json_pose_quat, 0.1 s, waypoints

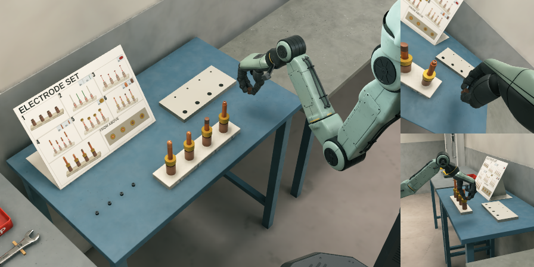R 563 -126 143, 0 -1 -100, 100 -7 0, 6, tips 20 43 148, 31 69 150, 8 67 150, -13 52 68. Base. Camera -164 1037 1402, 43 -52 -74, -77 -63 0
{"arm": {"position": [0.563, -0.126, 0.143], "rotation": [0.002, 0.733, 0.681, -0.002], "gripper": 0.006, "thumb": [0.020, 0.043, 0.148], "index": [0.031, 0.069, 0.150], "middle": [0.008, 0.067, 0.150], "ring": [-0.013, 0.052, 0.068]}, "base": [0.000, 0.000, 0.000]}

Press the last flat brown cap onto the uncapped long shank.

{"arm": {"position": [0.575, -0.065, 0.173], "rotation": [-0.001, 0.730, 0.683, -0.001], "gripper": 0.000, "thumb": [0.020, 0.051, 0.146], "index": [0.030, 0.065, 0.149], "middle": [0.008, 0.063, 0.147]}}
